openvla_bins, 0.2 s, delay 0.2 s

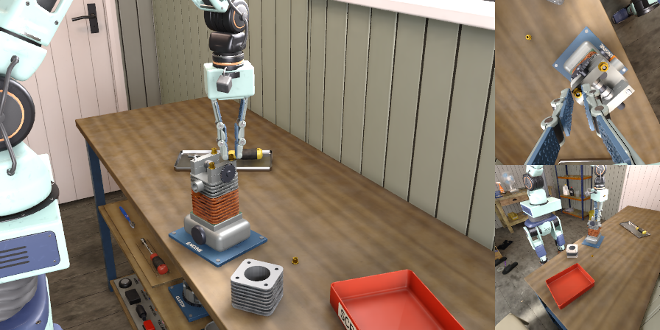R -35 -36 1183, 2 91 42, -98 10 -17, 17. Base. Camera 680, -3 -91 -41

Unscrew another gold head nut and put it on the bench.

128 128 128 128 129 128 0 128 128 128
